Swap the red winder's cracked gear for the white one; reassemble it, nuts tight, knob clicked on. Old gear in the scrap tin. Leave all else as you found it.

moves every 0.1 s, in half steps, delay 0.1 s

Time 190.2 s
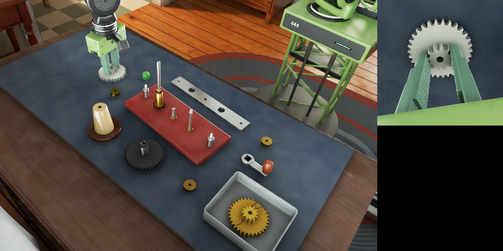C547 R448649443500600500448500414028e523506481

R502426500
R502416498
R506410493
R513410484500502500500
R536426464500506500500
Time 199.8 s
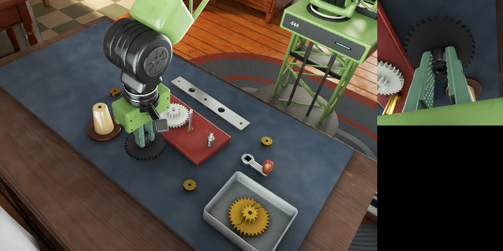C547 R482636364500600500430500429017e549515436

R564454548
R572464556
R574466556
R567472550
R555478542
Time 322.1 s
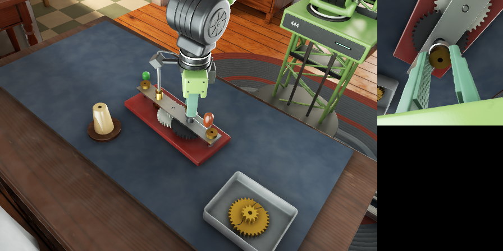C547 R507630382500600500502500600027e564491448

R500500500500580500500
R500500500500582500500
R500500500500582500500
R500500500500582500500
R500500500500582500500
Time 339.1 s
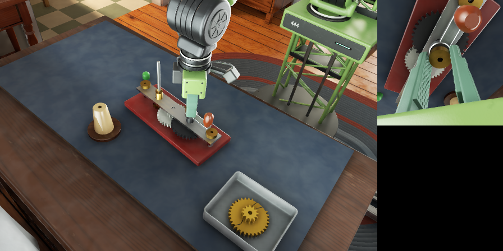C547 R507631382500600500491500400027e564491448

R498500500500582502500
R498500500500582502500
R498500500500582500500
R498500500500580500500
R498500500500580500500
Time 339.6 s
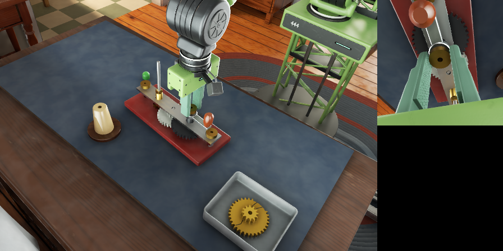C547 R507631382500600500424500435027e564491448

R498500500500582500500
R498500500500582502500
R498500500500582502500
R498500500500582500500
R498500500500582500500
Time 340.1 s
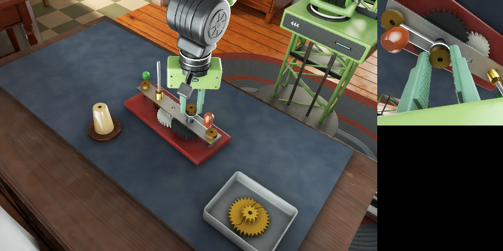C547 R507631382500600500400500506027e564491448

R498500500500562500510
R500500500500500500506
R500500500500444500500
R500500500500420502500
R500500500500418500500
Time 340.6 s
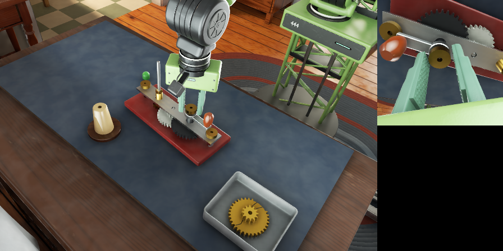C547 R507631382500600500401500512033e564491448

R500500500500418500500
R500500500500418500500
R500500500500418500500
R500500500500418500500
R500502500500420500500
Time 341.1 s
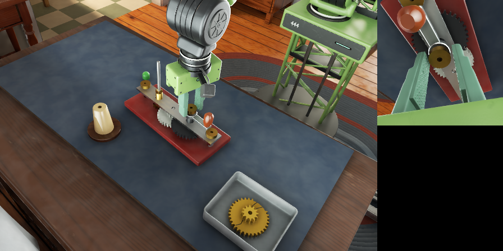C547 R507631382500600500421500439033e564491448

R500500500500420500500
R500500500500418500500
R500500500500418500500
R500500500500418500500
R500500500500418500500
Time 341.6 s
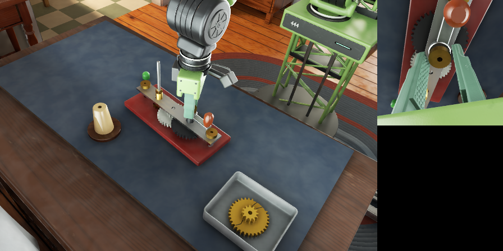C547 R507631382500600500486500401033e564491448

R500500500500418500500
R500500500500420500500
R500500500500420500500
R500500500500418500500
R500500500500418500500
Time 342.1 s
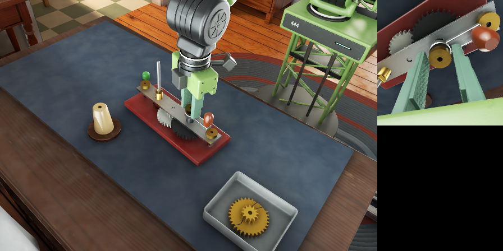C547 R507631382500600500558500419033e564491448

R500500500500418500500
R500500500500418500500
R500500500500420500500
R500500500500420500500
R500500500500418500500
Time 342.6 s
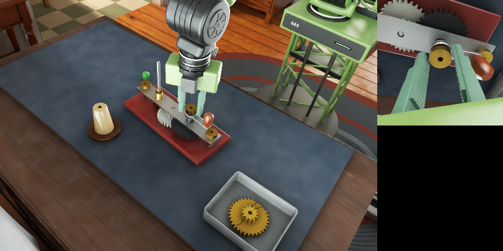C547 R507631382500600500598500482033e564491448

R500500500500418500500
R500500500500418500500
R500500500500418502500
R500500500500418502500
R500500500500420500500
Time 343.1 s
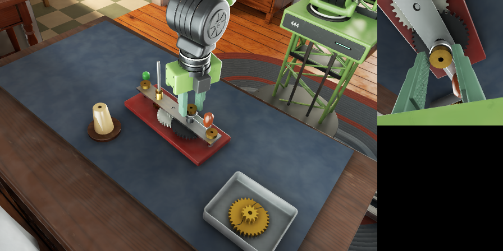C547 R507631382500600500583500556033e564491448

R500500500500420500500
R500500500500418500500
R500500500500418500500
R500500500500418500500
R500500500500418500500
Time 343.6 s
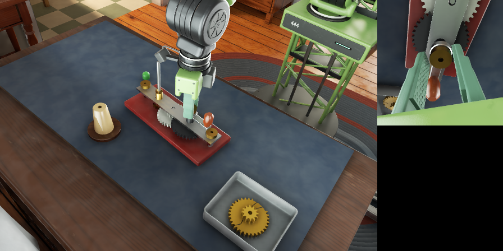C547 R507631382500600500521500598033e564491448

R500500500500418500500
R500500500500422500500
R500500500500448500500
R500500500500478500500
hold
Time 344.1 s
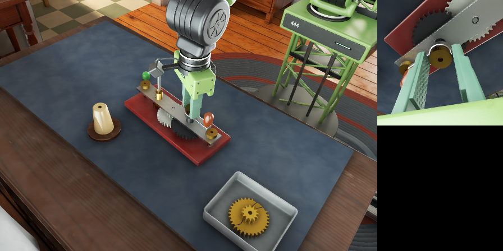C547 R507631382500600500460500592033e564491448

hold
R500500500500536500491
R500500500500570500500
R500500500500580500500
R500500500500582500494
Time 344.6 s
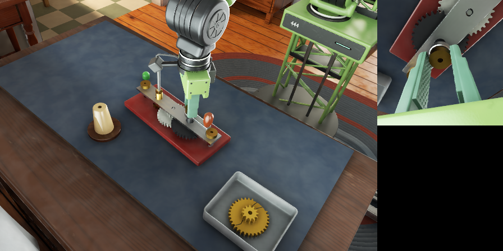C547 R507631382500600500491500600028e564491448

R500500500500582500500
R500498500500582500500
R500498500500582500500
R500498500500582500500
R500500498500582500500
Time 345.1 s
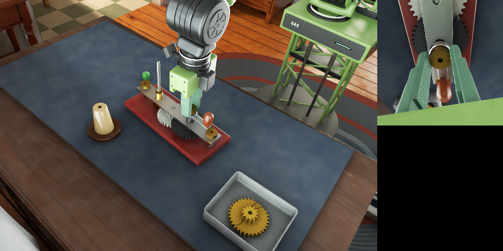C547 R507631382500600500563500578027e564491448

R500500498500580500500
R500500498500580500500
R500500498500582500500
R500498498500582500500
R498498498500582500500
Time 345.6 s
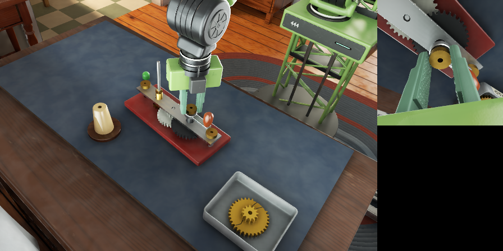C547 R507631383500600500599500512027e564491448

R498498498500582500500
R498498498500582500500
R498498498498582500500
R498498498498582500500
R498498498500582500500
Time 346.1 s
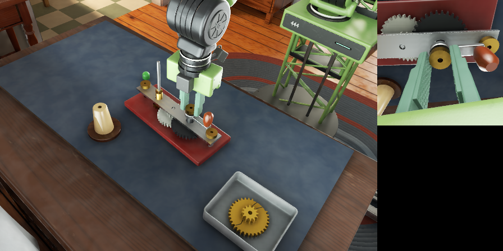C547 R507631383500600500580500440027e564491448

R498498498500580500500
R498498498500580502500
R498500500500582502500
R498500500500582500500
R498500500500582500500
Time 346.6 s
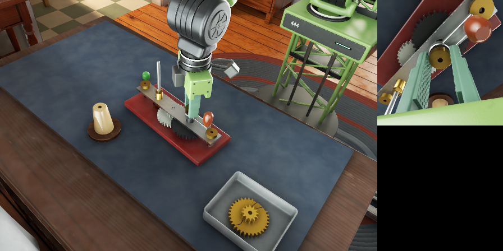C547 R507631382500600500516500401027e564491448

R498500500500582500500
R498500500500582502500
R498498500500582502500
R498498500500582500500
R498498500500582500500
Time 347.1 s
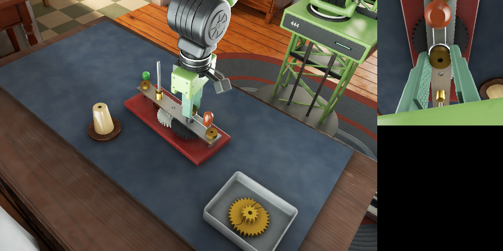C547 R507631382500600500442500418027e564491448

R498498500500582500500
R498500500500582500500
R498500500500582500500
R498500502500580500500
R498500502500580500500
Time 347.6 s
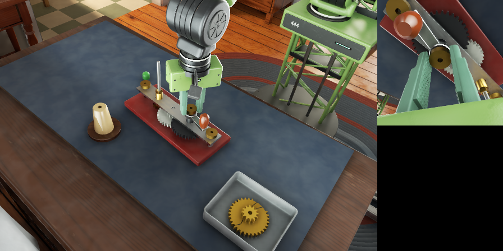C547 R507631382500600500402500482027e564492448

R500498500500582500500
R500498500500582500510
R500498502500540500506
R500500502500472500500
R500502500500430500500
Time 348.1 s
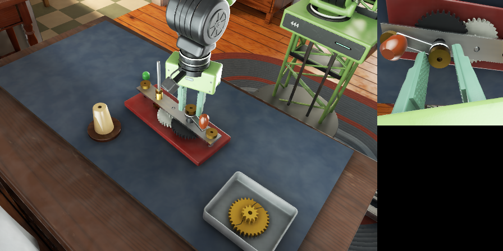C547 R507631383500600500406500534033e564491448

R500500498500420500500
R500498500500418500500
R500500500500418500500
R500502500500418500500
R500500500500418500500
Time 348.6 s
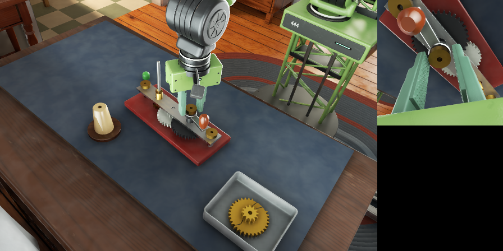C547 R507631382500600500408500460033e564491448

R500500500500420500500
R500500500500420500500
R500500500500418500500
R500500500500418500500
R500500500500418500500
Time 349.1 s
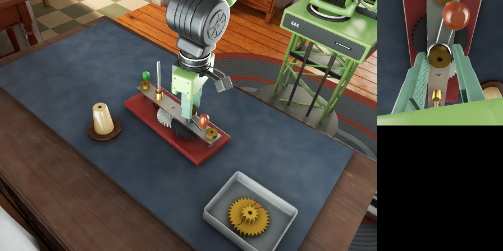C547 R507631382500600500455500411033e564492448

R500500500500418500500
R500500500500418500500
R500500500500420500500
R500500500500420500500
R500500500500418500500
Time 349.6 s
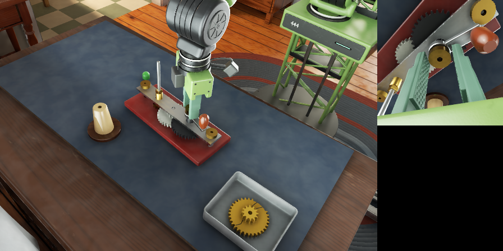C547 R507631382500600500537500407033e564492448

R500500500500418500500
R500500500500418500500
R500500500500418500500
R500500500500420500500
R500500500500420500500
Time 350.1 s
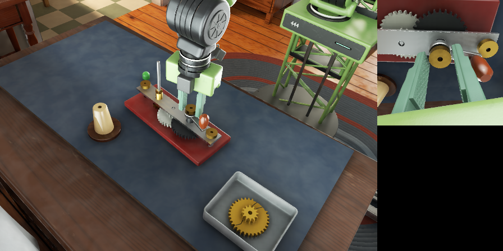C547 R507631382500600500591500459033e564492448

R500500500500418500500
R500500500500418500500
R500500500500418500500
R500500500500418500500
R500500500500420500500
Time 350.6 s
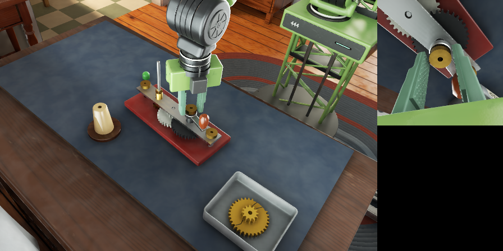C547 R507631382500600500594500534033e564491448

R500500500500420500500
R500500500500418500500
R500500500500418500500
R500500500500418500500
R500500500500418500500
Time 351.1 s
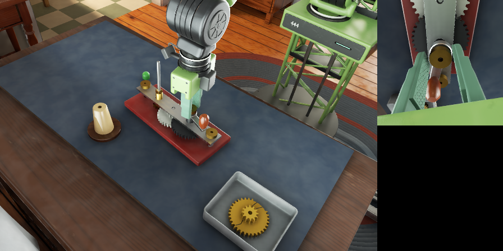C547 R507631382500600500544500590033e564491448

R500500500500418500500
R500500500500420500500
R500500500500420500500
R500500500500438500467
R500500500500500500500
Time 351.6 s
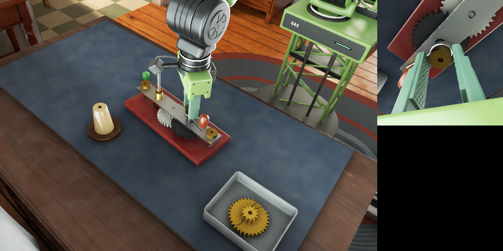C547 R507631382500600500471500596033e564492448

R500500500500556500500
R500500500500580500500
R500500500500582500500
R500500500500582500500
R500500500500582500500
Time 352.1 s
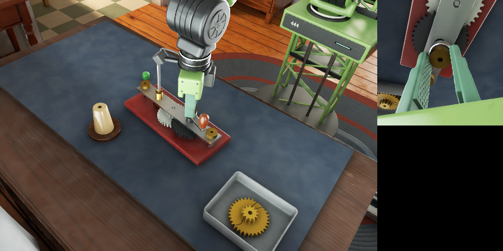C547 R507631382500600500524500597027e564491448

R500500500500582500500
R500500500500582500500
R500500500500582500500
R500500500500582500500
R500500500500582500500
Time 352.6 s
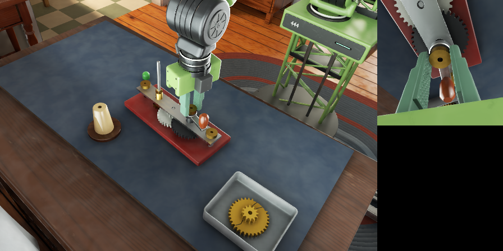C547 R507631382500600500585500553027e564491448

R500500500500582500500
R498500500500582500500
R498500500500580500500
R498500500500580500500
R500500498500582500500
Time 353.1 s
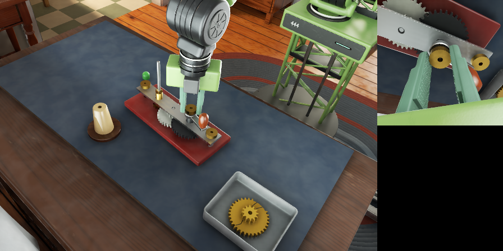C547 R507631382500600500598500479027e564491448

R498500500500582500500
R498500500500582500500
R498500500500582500500
R498500500500582500500
R498500500500582500500
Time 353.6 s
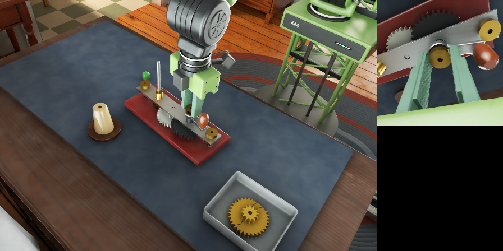C547 R507631382500600500556500417027e564491448

R498500500500582500500
R498500500500582500500
R498500500500582500500
R498500500500584500500
R498500500500584500500
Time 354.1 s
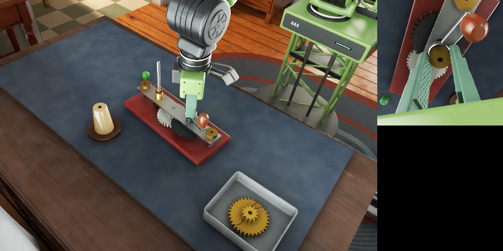C547 R507631382500600500483500401027e564491448

R500500500500584500500
R500500500500584500500
R500500498500584500500
R500500498500584500500
R500500498500584500500
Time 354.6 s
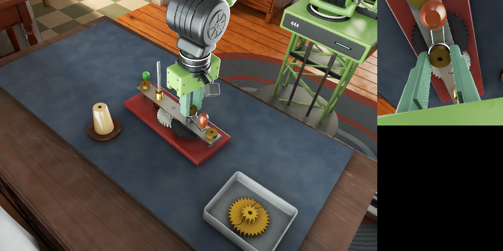C547 R507631382500600500419500441027e564492448

R498500500500584500500
R498500500500584500500
R500500500500584502500
R498502500500586502500
R500500500500582500500
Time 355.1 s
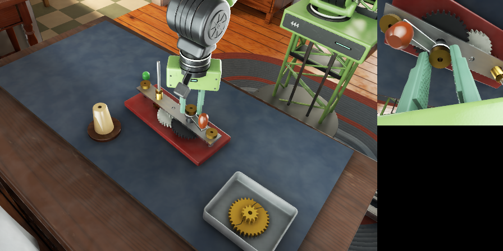C547 R507631382500600500401500514027e564491448

R500500500500556500500
R500500500500526500500
hold
hold
R500500500500502500510
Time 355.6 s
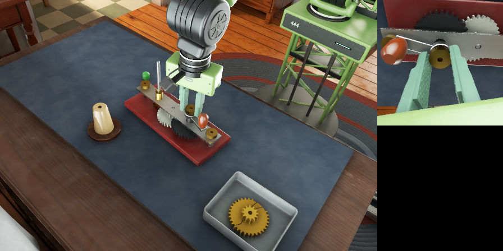C547 R507631382500600500411500545027e564492448

R500500500500502500508
hold
hold
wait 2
R500480500
R500456500
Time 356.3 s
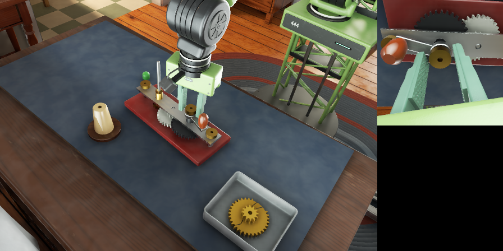C547 R507631382500600500411500546035e564492448

R500434500
R498426500
R490426500
R477436501500500500540
R455468501500500500540
